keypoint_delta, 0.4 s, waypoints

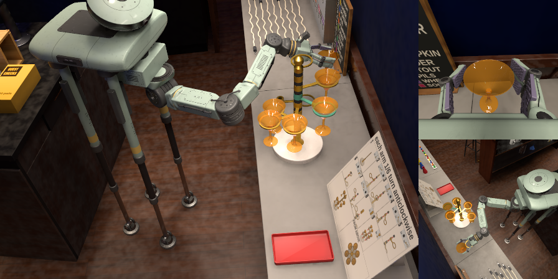R 360 1145 1584, 95 31 -6, -7 0 -100, 87. Base. Camera 2209, -9 70 71, 99 12 0

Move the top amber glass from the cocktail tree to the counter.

R516568499502500489498500499 B500500500
